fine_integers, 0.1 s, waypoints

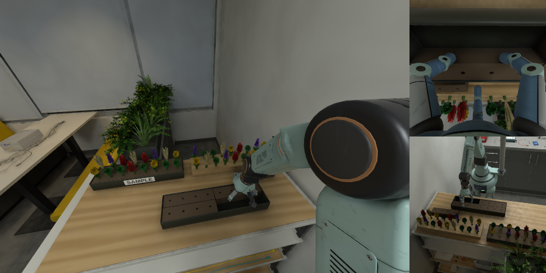R 442 -51 69, 30 0 -95, 48 86 15, 90, tips 0 -53 146, 46 26 147, -46 27 147. Base. Camera 60 193 660, 83 -16 -54, -19 -98 0
44182,-5078,6871,7461,27476,1107,9041,0,-5320,14622,4590,2617,14674,-4625,2702,14679,0,0,0

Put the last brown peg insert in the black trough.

44336,-5314,8972,7461,27475,1109,9042,0,-5420,14722,4690,2718,14674,-4686,2740,14634,-7,-78,0
